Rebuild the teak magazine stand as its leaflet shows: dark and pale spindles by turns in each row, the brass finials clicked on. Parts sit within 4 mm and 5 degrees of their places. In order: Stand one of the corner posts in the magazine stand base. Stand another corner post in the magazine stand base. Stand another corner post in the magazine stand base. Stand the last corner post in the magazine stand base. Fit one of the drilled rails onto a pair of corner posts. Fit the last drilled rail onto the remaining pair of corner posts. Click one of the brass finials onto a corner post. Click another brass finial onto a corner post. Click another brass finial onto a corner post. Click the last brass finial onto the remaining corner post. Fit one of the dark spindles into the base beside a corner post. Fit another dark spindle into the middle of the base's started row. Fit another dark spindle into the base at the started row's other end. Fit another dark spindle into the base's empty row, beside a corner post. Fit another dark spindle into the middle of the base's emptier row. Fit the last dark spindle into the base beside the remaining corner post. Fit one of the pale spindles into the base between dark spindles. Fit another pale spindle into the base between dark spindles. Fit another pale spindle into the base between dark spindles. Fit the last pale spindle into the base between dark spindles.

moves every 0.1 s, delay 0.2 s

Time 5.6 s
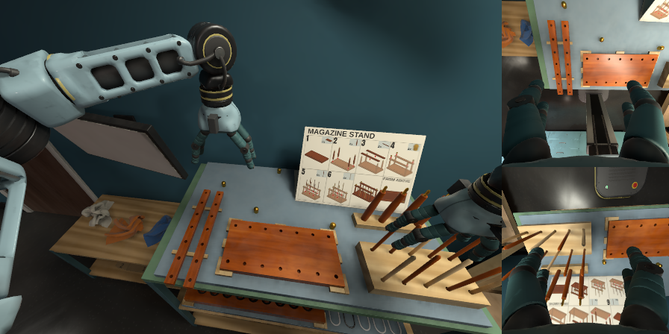C541 R589586298501600505401501516112t519434631i519566631m481566631r481434631e628556235 L483567338500600499599500489112t519566631i519434631m481434631r481566631e419524299 E507541

R499483499 L467502498t500488500r500488500
R499476500t500511500i500489500m500489500r500511500 L453503497t500489500i500511500m500511500r500489500
R499471504t500511499i500490499m500490499r500510499e497499521 L440503497t500489500i500511500m500511500r500489500
R501470510t500511500i500489500m500489500r500511500e497491521 L433504496t500489500i500511500m500511500r500489500e471508487
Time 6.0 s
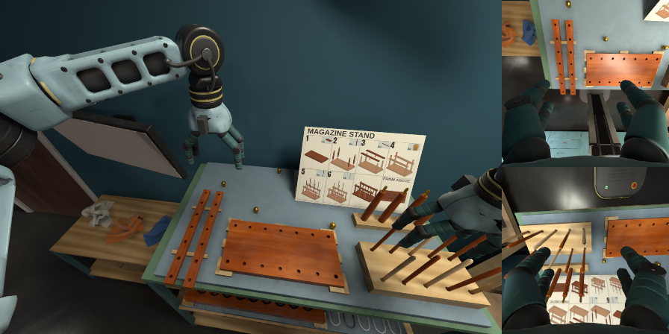C541 R589581298501600505401500516092t519446631i519555631m481555631r481445631e628557237 L474567338500600500599500489093t519554631i519445631m481445631r481555631e411526296 E507541

R504474517t500511500i500489500m500489500r500511500e497486521 L430504496t500489500i500511500m500511500r500489500e456514472
R507481524502501499500t500512500i500488500m500488500r500512500e496489521 L430505496t500489500i500511500m500511500r500489500
R509491531504503499500t500512500i500489500m500489500r500511500e496495521 L430504496t500489500i500511500m500511500r500489500
R509499536505504499500t500512500i500489500m500489500r500511500e496500520 L431505496t500489500i500511500m500511500r500489500
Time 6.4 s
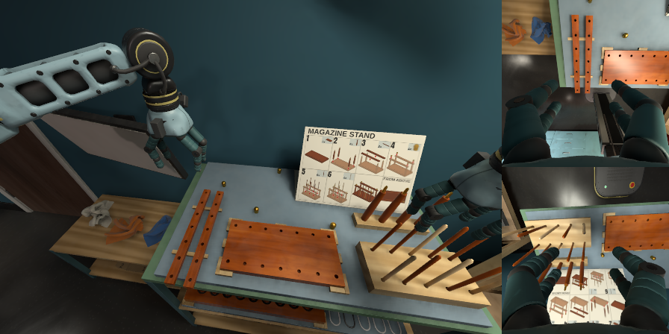C541 R591572303501600505401500516068t519459631i519543631m481543631r481457631e627553244 L452569337501600500599499489068t519541631i519457631m481457631r481543631e396531286 E507541

R510504538506505499500t500512500i500488500m500488500r500512500 L435505496500500501500t500490500i500511500m500511500r500489500
R511506539507506498500t500512500i500488500m500488500r500512500 L442504497t500495500i500505500m500505500r500495500
R511506539508506497500t500505500i500488500m500488500r500512500 L455503497t500496500i500505500m500505500r500495500
R511507539509507497500t500505500i500494500m500494500r500506500 L468501498t500496499i500505499m500505499r500495499
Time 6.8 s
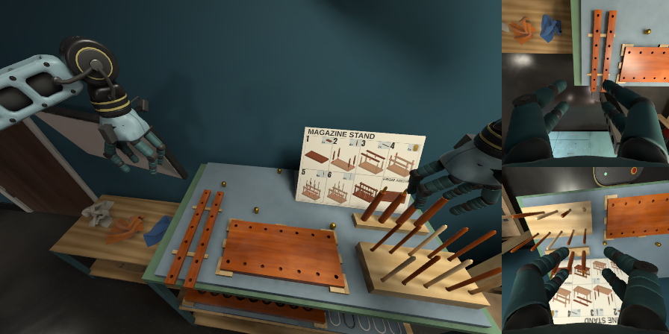C541 R594573316502599511402500521040t519474631i519530631m481530631r481470631e625554251 L429571335501600500599499488045t519529631i519468632m481468632r481531632e386538276 E507541

R512507538509507497500t500501500 L481501498t500489497i500516496m500516496r500484496
R512507538509507498500t500508498i500491497m500491497r500509497 L489500499t500496499i500506499m500506499r500494499
R512508538508506498500t500501500i500498500m500498500r500502500 Lt500503500i500499500m500499500r500501500
R511510538508505498500
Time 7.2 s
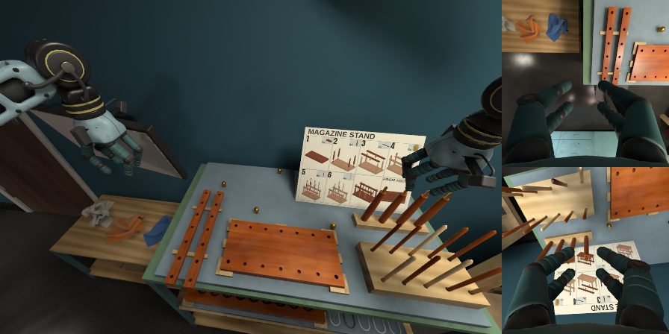C541 R598575330506598519404500529028t519479631i519523631m481523631r481477631e622555257 L421572335500600500599500488027t519522630i519478630m481478630r481522630e383540272 E507541

R511514537507505497500i500502501m500502501r500498501 Lt500504501r500505501
R510519534507505497500
R508525530 L500499498
R507531526504502499500
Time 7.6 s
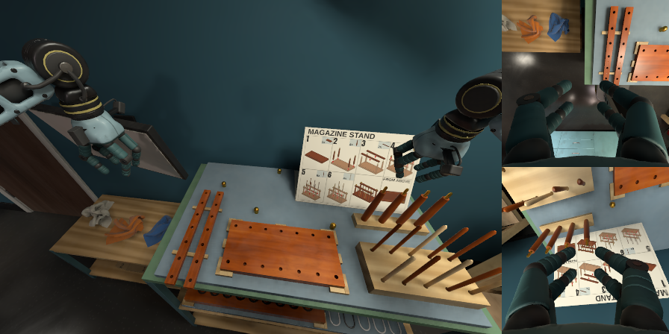C541 R602579344510596525406500535026t519479631i519521631m481521631r481479631e619557263 L420572335500600500599500489038t519527631i519473631m481473631r481527631e383540272 E507541

R506536520
R504540514
R503542508e500511498
R501542503
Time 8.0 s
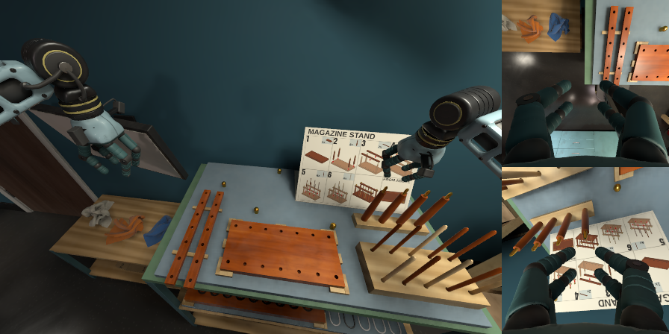C541 R603589351511595528407500537026t519479631i519521631m481521631r481479631e617559265 L420572335500600500599500488038t519527631i519473631m481473631r481527631e383540272 E507541

R501538500
R500532498
R500525498
R500518498 L500500499
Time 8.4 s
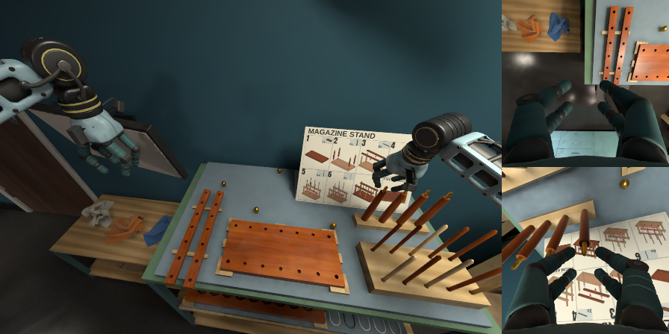C541 R604602353511595528407500537026t519479631i519521631m481521631r481479631e617563265 L420571335500600500599500489038t519527631i519473631m481473631r481527631e383540272 E507541

R500511499
R500507499
R500505499
hold
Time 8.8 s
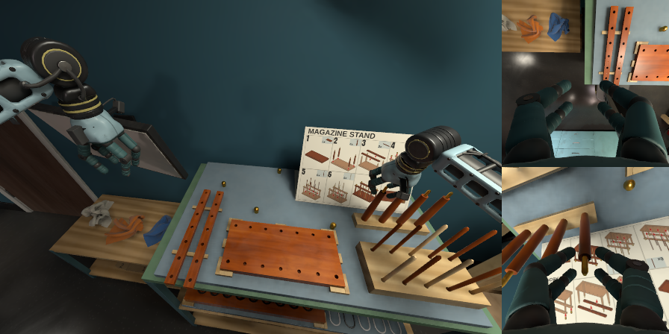C541 R604609353511595528407500537026t519479631i519521631m481521631r481479631e618565263 L420571335500600500599500489038t519527631i519473631m481473631r481527631e383540272 E507541

hold
R500500499
hold
hold
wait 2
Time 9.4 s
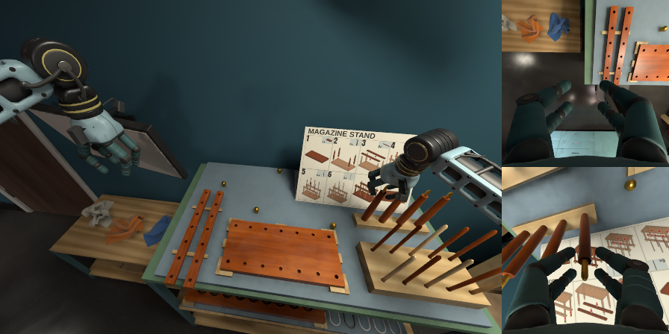C541 R604610353511595528407500537026t519479631i519521631m481521631r481479631e618566263 L420571335500600500599500488038t519527631i519473631m481473631r481527631e383540272 E507541

L500499498
R501499499
hold
L500499498
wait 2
R500499500
Rt500505500i500495500m500495500r500505500
R501499501
Rt500505500i500495500m500495500r500505500
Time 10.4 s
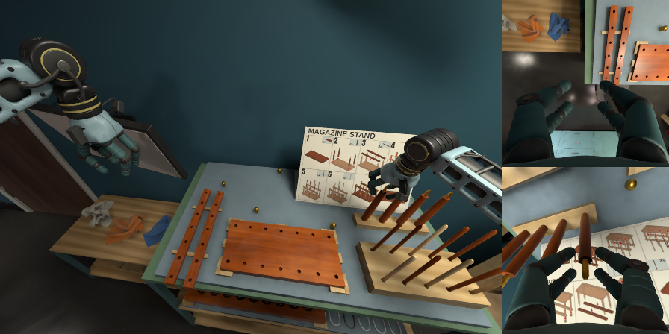C541 R604610353511595528407500537025t519479631i519521631m481521631r481479631e617566264 L420571335500600500599500488038t519527631i519473631m481473631r481527631e383540272 E507541

Rt500505500i500495500m500495500r500505500
Rt500505500i500495500m500495500r500505500
Rt500501499i500498499m500499499r500501499
Rt500508496i500486494m500487495r500513495
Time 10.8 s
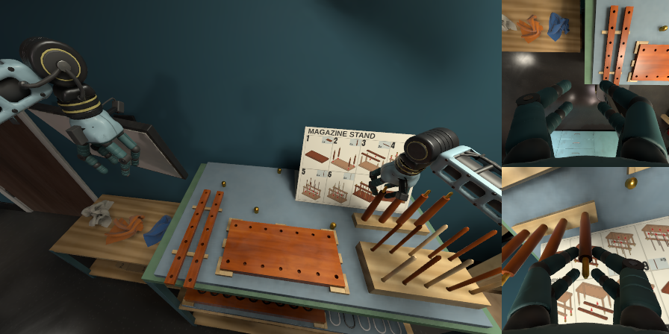C541 R604609354511595528407500537014t519485632i519516632m481515631r481485631e617566264 L420571335500600500599500488038t519527631i519473631m481473631r481527631e383540272 E507541

Rt500516491i500474486m500476487r500524487
Rt500522489i500467481m500470482r500530482
Ri500468481m500478485r500522485
Rt500521490i500467481m500478486r500522486
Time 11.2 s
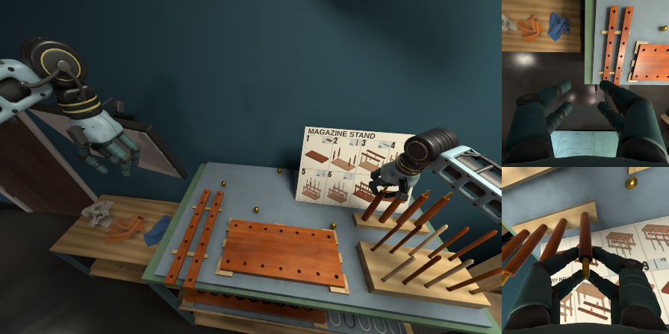C541 R604610354511595529407500537010t519487630i519514630m481505627r481495627e617566264 L420571335500600500599500488038t519527631i519473631m481473631r481527631e383540272 E507541

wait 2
R500493498
R499484498
R497468498
R492457499
R480455498500499500500
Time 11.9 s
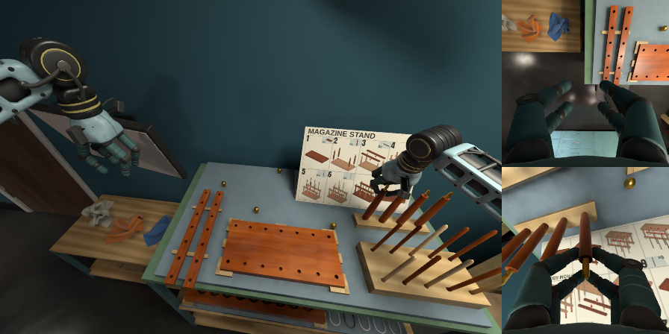C541 R604605353511595529407500537010t519487630i519514630m481505627r481495627e617564264 L420571335500600500599500489038t519527631i519473631m481473631r481527631e383540272 E507541

R467461498500497500500
R451474496500494500500
R440485496500491500500
R434493495500489500500
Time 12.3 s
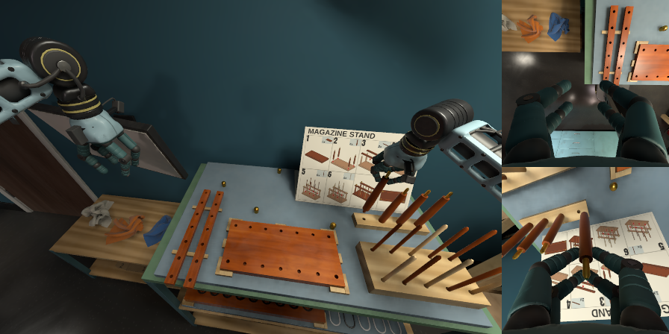C541 R594591353510595529406500534010t519487630i519514630m481505627r481495627e615561268 L420571335500600500599500489038t519527631i519473631m481473631r481527631e383540272 E507541

R432495496500487501500e482498522
R432496495500486501500
R432496495500485501500
R432496495500484501500
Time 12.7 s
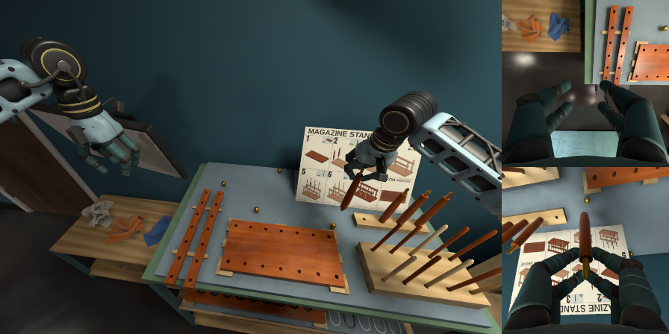C541 R571589351506595530402500520010t519487630i519514630m481505627r481495627e610561275 L420571335500600500599500488038t519527631i519473631m481473631r481527631e383540272 E507541

R432496495500483501500
R432496495499483501500
R432496495500483501500
R432496495500483502500
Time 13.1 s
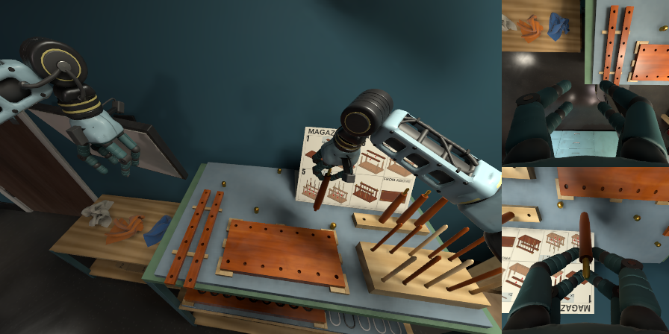C541 R550588350501595531400500503010t519487630i519514630m481505627r481495627e603561281 L420571335500600500599500488038t519527631i519473631m481473631r481527631e383540272 E507541

R432496494500483502500
R432496494500484501500
R433496494500485501500
R433496495500486501500e454492516
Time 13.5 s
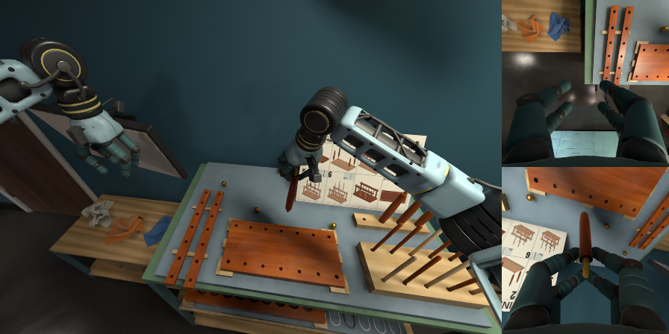C541 R523587348493595529402498481010t519487630i519514630m481505627r481495627e587560291 L420571334500600500599500488038t519527631i519473631m481473631r481527631e383540272 E507541

R433498494500487501500e453490513
R435504495501489501500
R440513494501491501500
R452526496501494502500
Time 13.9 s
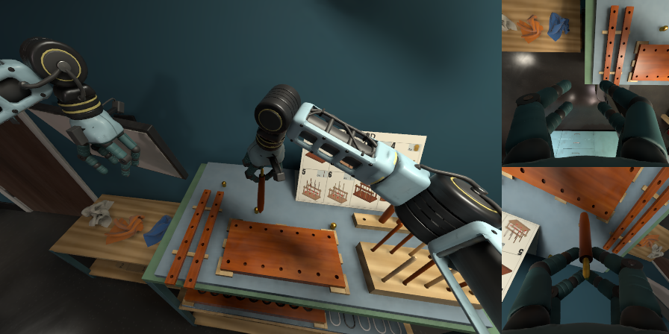C541 R500587346488596527406498466010t519487630i519514630m481505627r481495627e570558295 L420571334500600500599500488038t519527631i519473631m481473631r481527631e383540271 E507541

R465535496
R480536498
R491530498
R499520499
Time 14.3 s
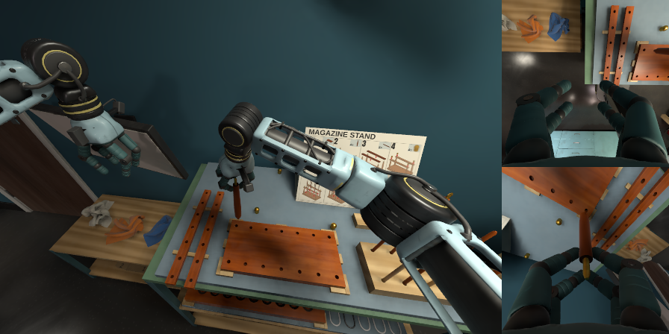C541 R485597345486595527408498461010t519487630i519514630m481505627r481495627e560561296 L420572334500600500599500488038t519527631i519473631m481473631r481527631e384540272 E507541

R501513498500500500500
hold
hold
hold
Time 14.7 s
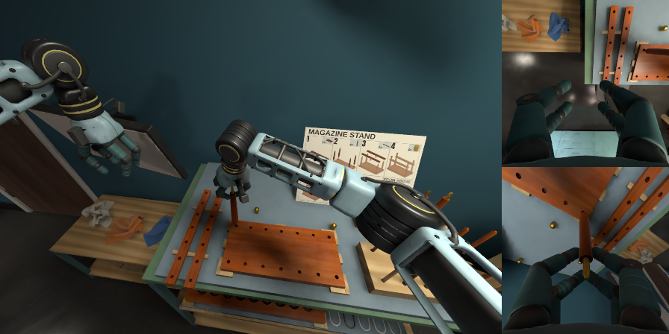C541 R485603345486595527408497461010t519487630i519514630m481505627r481495627e560564295 L420571334500600500599500488038t519527631i519473631m481473631r481527631e383540272 E507541

Rt500520491i500467480
hold
hold
hold
R502499499
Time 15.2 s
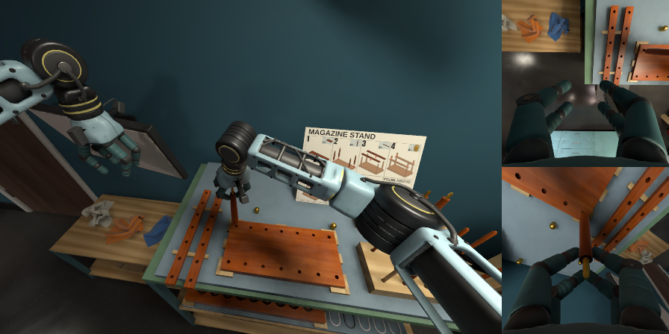C541 R485603345486595527408497461010t519487630i519514630m481505627r481495627e560564295 L420572334500600500599500489038t519527631i519473631m481473631r481527631e383540272 E507541

hold
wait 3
R502501500
R502503501
R503505501
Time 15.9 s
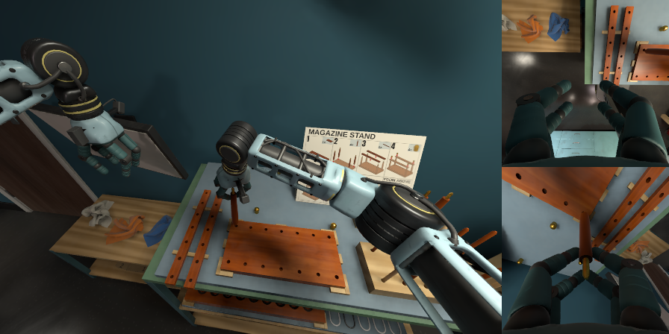C541 R485603345486595527408497461010t519487630i519514630m481505627r481495627e560564295 L420572334500600500599500488038t519527631i519473631m481473631r481527631e383540272 E507541

R502505501
R502506500
R501506499
R501506498
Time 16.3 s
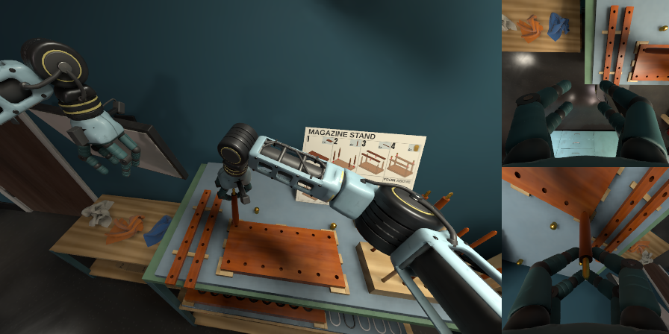C541 R485606346486595527408497461010t519487630i519514630m481505627r481495627e560565295 L420572334500600500599500488038t519527631i519473631m481473631r481527631e383540272 E507541

R501506497501500500500
R501506497
R500506497501500500500
R500505497501500500500
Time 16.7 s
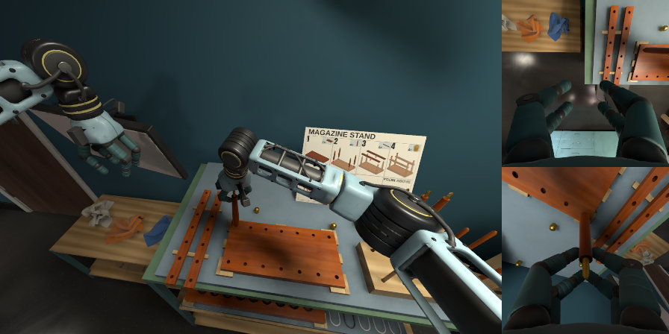C541 R485608345486595527408498461010t519487630i519514630m481505627r481495627e560566295 L420572334500600500599500488038t519527631i519473631m481473631r481527631e383540272 E507541

R500505498t500515493i500474486m500483490r500517490
R501503498501500500500t500505498i500491496m500494497r500506497
Rt500499500i500501500m500501500r500499500
Rt500497500i500503500m500503500r500497500
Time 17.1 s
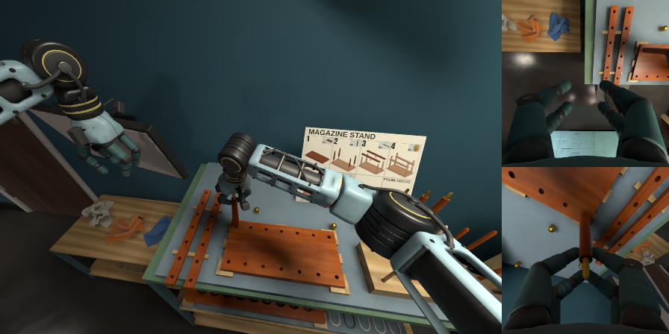C541 R485610345486595528408498461011t519487630i519514630m481505627r481495627e561568295 L420572334500600500599500489038t519527631i519473631m481473631r481527631e383540272 E507541

Rt500495500i500505500m500505500r500495500
Rt500493500i500506500m500510502r500490502
Rm500511503r500489503
Rt500497501m500510503r500490503
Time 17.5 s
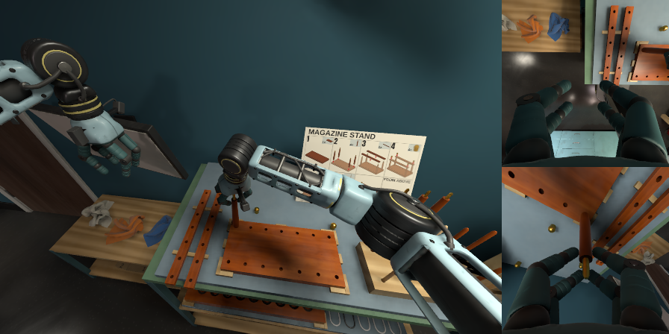C541 R485610345486595529408498461021t519482630i519519631m481510628r481490628e561568295 L420572334500600500599500488038t519527631i519473631m481473631r481527631e383540272 E507541

Ri500501500m500507502
Rr500496501
hold
hold
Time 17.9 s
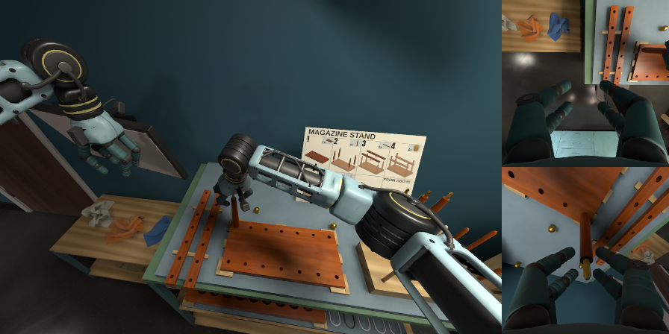C541 R485610345486595528408498461027t519478631i519522631m481521631r481480631e561568295 L420572334500600500599500488038t519527631i519473631m481473631r481527631e383540272 E507541

R501491499
R501480499m500501500r500499500
R502462499
R504448499
R512440499
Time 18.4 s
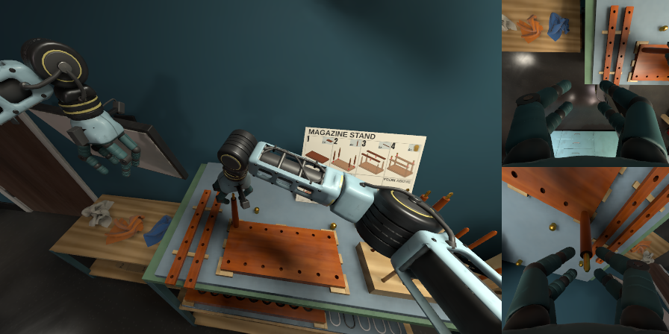C541 R485604345486595529408498461027t519478631i519522631m481521631r481479631e561565295 L420572334500600500599500488038t519527631i519473631m481473631r481527631e383540272 E507541

R521439499
R536447500500502500500e521475501
R548457500500504500500
R559472501500507499500
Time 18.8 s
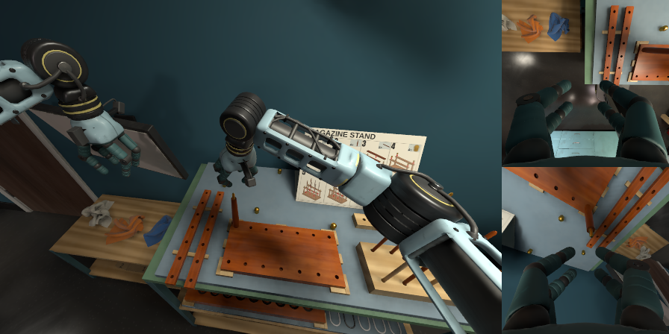C541 R491584345486595529408498461027t519479631i519522631m481522631r481479631e564556296 L420572334500600500599500488038t519527631i519473631m481473631r481527631e384540272 E507541

R565483501499509499500
R568493501499511499500
R569499501499512500500
R569502501499513499500
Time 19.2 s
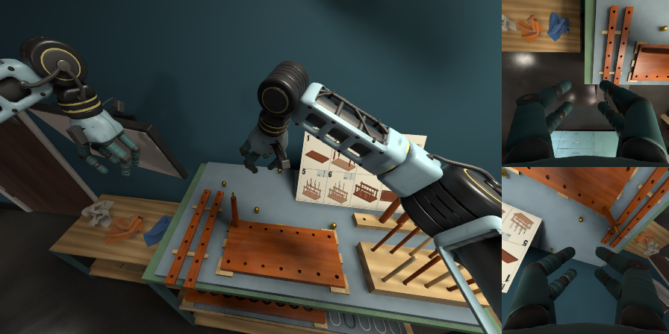C541 R512576346489595530405498470027t519478631i519522631m481522631r481479631e579554294 L420571334500600500599500489038t519527631i519473631m481473631r481527631e383540272 E507541

R570502501500514499500
R570502501499515499500
R570502501499515499500e538501477
R569502501499515499500
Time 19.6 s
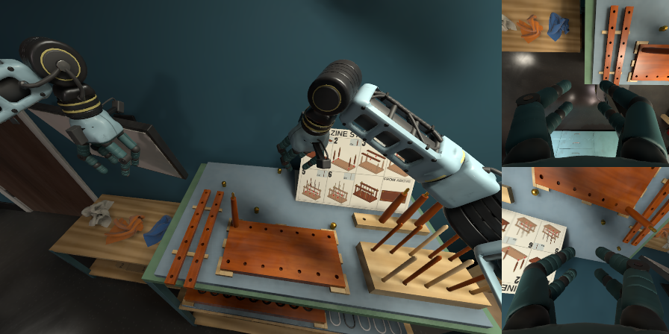C541 R535576347494595532401498485027t519478631i519522631m481522631r481479631e594557288 L420571334500600500599500489038t519527631i519473631m481473631r481527631e383540272 E507541

R569501501500515499500
R569501501500516499500
R569501501500516499500
R568502501499515499500
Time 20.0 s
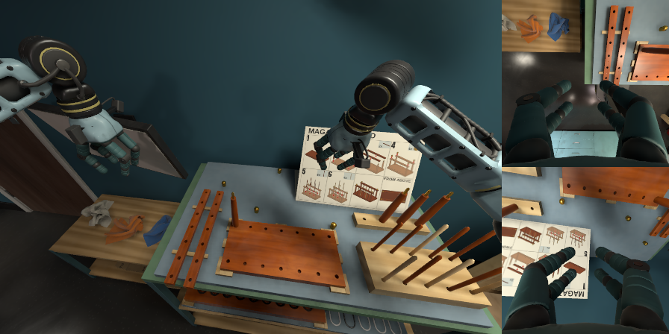C541 R556576348499595532400499501027t519478631i519522631m481522631r481479631e603556281 L420571335500600500599500489038t519527631i519473631m481473631r481527631e383540272 E507541

R568502500500514499500
R568501500500514499500
R568501500500513499500
R568502500499512499500
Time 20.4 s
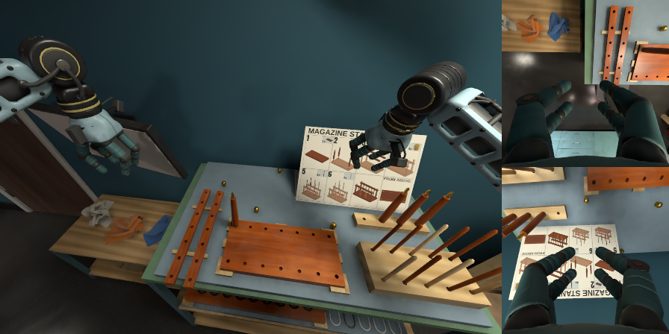C541 R583577350505595531402499520027t519478631i519522631m481522631r481479631e613557271 L420571335500600500599500489038t519527631i519473631m481473631r481527631e383540272 E507541

R567505500500511499500e511496485
R564514501500509499500e510498485
R558525500500508499500
R546541500
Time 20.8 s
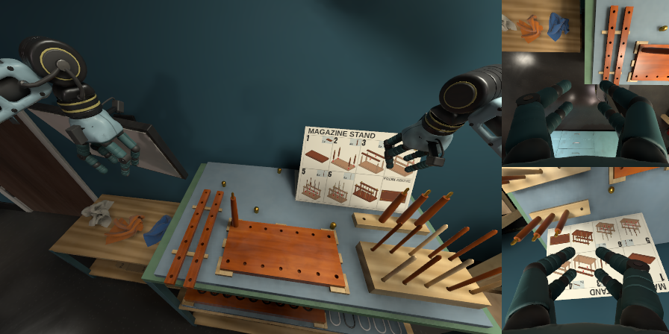C541 R603579350509595529405499532027t519478631i519522631m481522631r481479631e616557267 L420571335500600500599500488038t519527631i519473631m481473631r481527631e383540272 E507541

R532552500
R518558500
R507556499
R501544499
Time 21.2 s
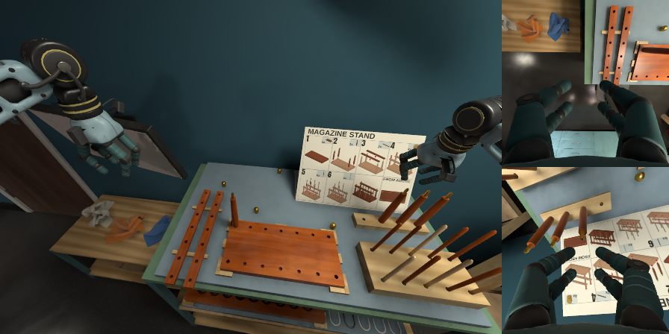C541 R619596351511595528407500537027t519478631i519522631m481522631r481479631e619561261 L420571335500600500599500489038t519527631i519473631m481473631r481527631e383540272 E507541

R499531498
R499518499501500500500
R499510499
R499504499
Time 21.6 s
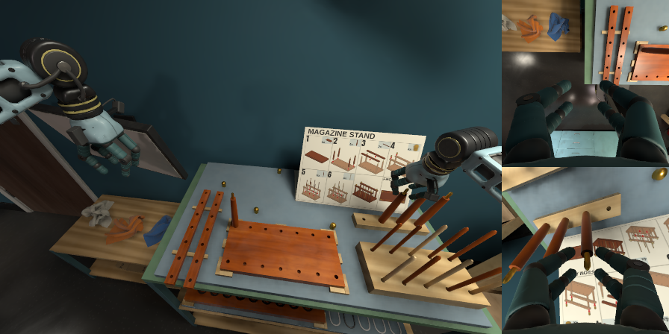C541 R620609351512595528407500537027t519478631i519522631m481522631r481479631e620565259 L420571335500600500599500488038t519527631i519473631m481473631r481527631e383540272 E507541

hold
hold
hold
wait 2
R499500499
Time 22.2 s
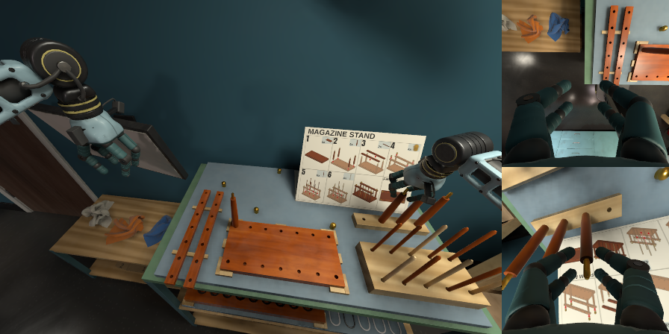C541 R619610351512595529407500537027t519478631i519522631m481522631r481479631e620565259 L420571335500600500599500488038t519527631i519473631m481473631r481527631e383540272 E507541

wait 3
R499499500
Rt500505500i500495500m500495500r500505500
Ri500490500m500490500r500510500
R500499500t500505500
Rt500505500i500496500m500495500r500505500
Rt500503500m500497500r500503500
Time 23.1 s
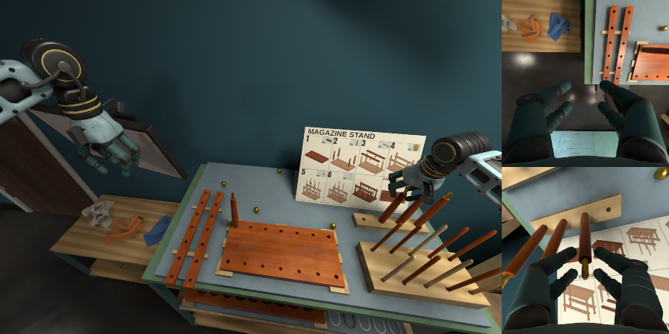C541 R619610351512595529407500537020t519482631i519518631m481518631r481482631e620565259 L420571335500600500599500488038t519527631i519473631m481473631r481527631e383540272 E507541

Rt500509496i500488495m500489495r500511495
Rt500516492i500474487m500477488r500523488
Rt500521488i500466479m500470481r500530481
Rm500476484r500524484
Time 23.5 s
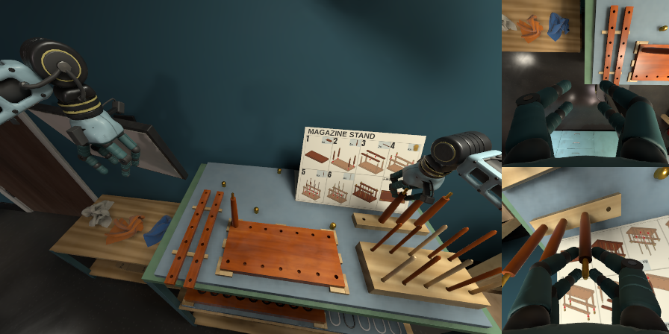C541 R619610352512595529407500537013t519486631i519515631m481508629r481492629e620565260 L420571335500600500599500489038t519527631i519473631m481473631r481527631e383540272 E507541

Rt500521489i500466479m500476484r500524484
Rt500520490
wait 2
R500492499
R499484498
R497469498
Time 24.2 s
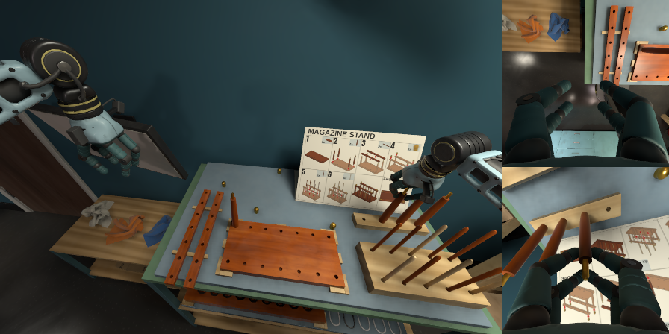C541 R619609352511595529407500537010t519487630i519513630m481505628r481495628e620565260 L420571335500600500599500489038t519527631i519473631m481473631r481527631e383540272 E507541

R493458497
R482456494500498500500
R469463491500496500500
R453477488500492500500
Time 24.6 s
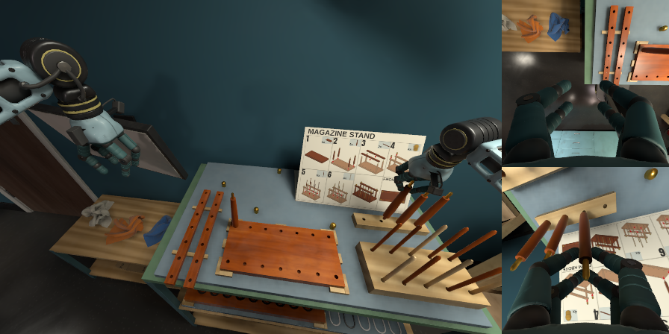C541 R617597351511595529407500537010t519487630i519513630m481505628r481495628e620562260 L420571335500600500599500489038t519527631i519473631m481473631r481527631e383540272 E507541

R442488485499489500500e499496503
R436496484499486501500
R434499482499484501500
R433501482500482501500
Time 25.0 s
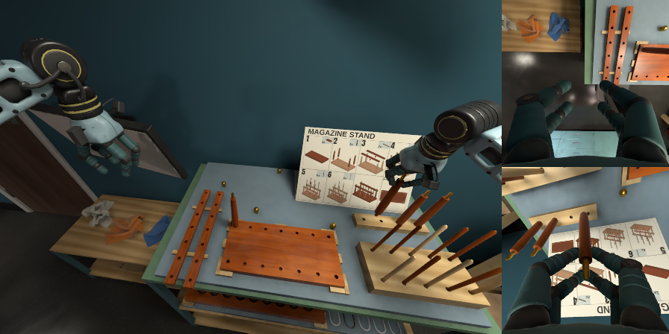C541 R599591346509595530403501526010t519487630i519513630m481505628r481495628e620561261 L420571335500600500599500489038t519527631i519473631m481473631r481527631e383540272 E507541

R432501482500481501500
R433501482499480501500
R433501482499478502500
R433501482499478501500
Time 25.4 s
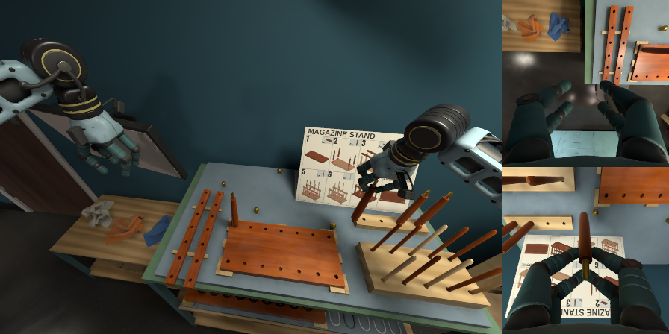C541 R576591340502595532400500505010t519487630i519513630m481505628r481495628e618562264 L420571335500600500599500489038t519527631i519473631m481473631r481527631e383540272 E507541

R433501482499477501500
R433501481499477501500
R434501481500477502500
R434500481500477502500e475502526
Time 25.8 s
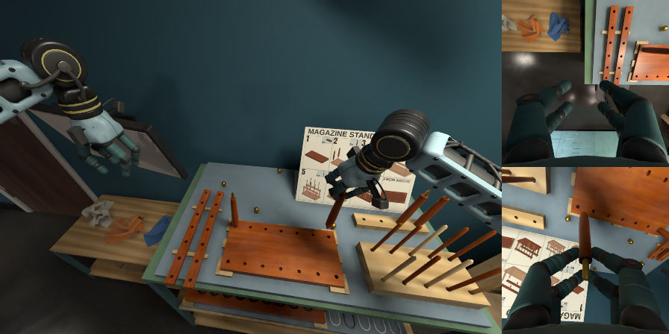C541 R553592334493595530402500478010t519487630i519513630m481505628r481495628e612564271 L420571335500600500599500489038t519527631i519473631m481473631r481527631e383540272 E507541

R434500481500477501500e472501527
R434500481499478501500e469499528
R434500481499478501500e464502528
R435500481500479501500e463502526
